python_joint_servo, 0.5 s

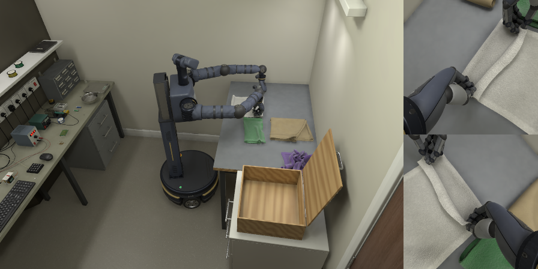R joints 90 12 -99 68 97 -68 50, 577 25 38, -52 14 -84, 85 19 -49, 0, tips 15 47 123, 21 62 125, 4 61 125, -13 56 122, -28 58 109. L joints 85 21 -84 30 98 -88 -27, 650 250 39, -52 14 -84, -64 59 49, 0, tips 16 -52 119, 22 -55 126, 4 -54 126, -13 -47 122, -27 -49 110. Torso joints 591. Base. Camera 105 -1837 1517, 2 75 -67, 99 -8 -7
right.servo_j([1.579, 0.216, -1.720, 1.180, 1.686, -1.195, 0.870])
right.gripper.move(0.000)
right.move_thumb(0.015, 0.047, 0.123)
right.move_index(0.021, 0.062, 0.125)
right.move_middle(0.004, 0.061, 0.125)
right.move_ring(-0.013, 0.056, 0.122)
right.move_little(-0.028, 0.058, 0.109)
left.servo_j([1.479, 0.367, -1.459, 0.524, 1.708, -1.531, -0.467])
left.gripper.move(0.000)
left.move_thumb(0.016, -0.052, 0.119)
left.move_index(0.022, -0.055, 0.126)
left.move_middle(0.004, -0.054, 0.126)
left.move_ring(-0.013, -0.047, 0.122)
left.move_little(-0.027, -0.049, 0.110)
torso.move(0.591)
base.move(0.000, 0.000, 0.000)

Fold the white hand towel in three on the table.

right.servo_j([1.559, 0.219, -1.739, 1.201, 1.707, -1.177, 0.884])
right.move_thumb(0.020, 0.081, 0.102)
right.move_index(0.020, 0.043, 0.117)
right.move_middle(0.004, 0.050, 0.120)
left.servo_j([1.464, 0.407, -1.510, 0.590, 1.751, -1.525, -0.440])
left.move_thumb(0.019, -0.074, 0.106)
left.move_index(0.020, -0.032, 0.115)
left.move_middle(0.005, -0.041, 0.120)
